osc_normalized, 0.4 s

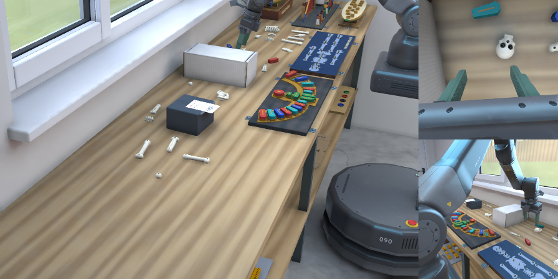R 689 109 80, 26 4 -96, 1 -100 -4, 71. Base. Camera 28 2262 833, 30 -83 -47, -93 -36 3

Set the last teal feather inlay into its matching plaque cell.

[0.606, -0.008, -0.110, -0.035, -0.155, 0.175, -0.29, 0.000, 0.000, 0.000]
